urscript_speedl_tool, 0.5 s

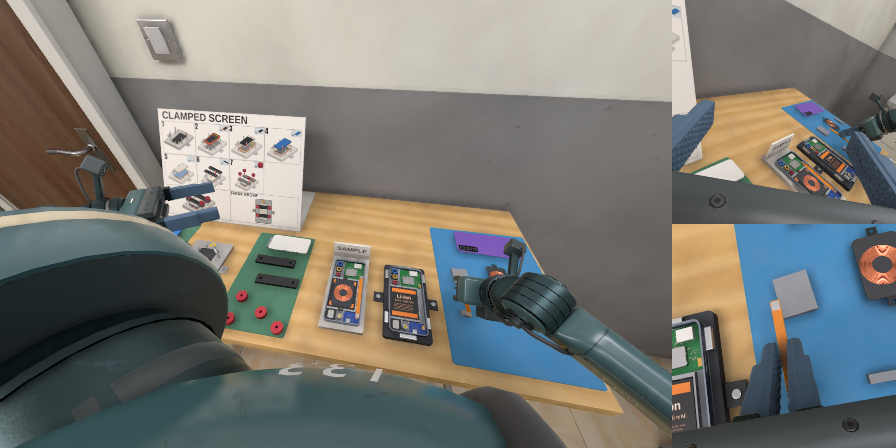R 288 460 279, 10 81 58, 98 1 -17, 8. L -234 263 345, 89 7 45, 46 -17 -87, 110. Base. Camera 513, 0 68 73, 100 0 0

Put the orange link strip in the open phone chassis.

speedl(in_tool([-0.062, -0.158, -0.013, 0.00, 0.00, 0.00]), a=5) # right
rq_move(242) # right
speedl(in_tool([0.000, 0.000, 0.000, 0.00, 0.00, 0.00]), a=5) # left
rq_move(0) # left
set_base([0.000, 0.000, 0.000])
